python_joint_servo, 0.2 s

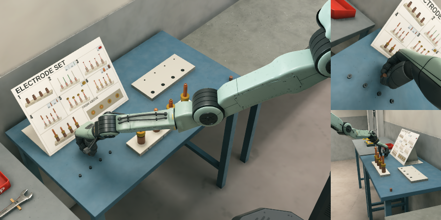R joints -37 48 30 -30 -54 54, 725 408 25, 0 0 -100, 100 -7 0, 11, tips 19 41 149, 31 70 150, 8 72 150, -13 49 80. Torso joints 734. Base. Camera -164 1037 1402, 43 -52 -74, -77 -63 0
arm.servo_j([-0.652, 0.845, 0.531, -0.517, -0.934, 0.940])
arm.gripper.move(0.011)
arm.move_thumb(0.019, 0.041, 0.149)
arm.move_index(0.031, 0.070, 0.150)
arm.move_middle(0.008, 0.072, 0.150)
arm.move_ring(-0.013, 0.049, 0.080)
torso.move(0.734)
base.move(0.000, 0.000, 0.000)

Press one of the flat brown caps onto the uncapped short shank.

arm.servo_j([-0.652, 0.845, 0.517, -0.524, -0.920, 0.951])
arm.gripper.move(0.004)
arm.move_thumb(0.019, 0.041, 0.148)
arm.move_index(0.031, 0.063, 0.150)
arm.move_middle(0.008, 0.067, 0.150)
arm.move_ring(-0.013, 0.049, 0.079)
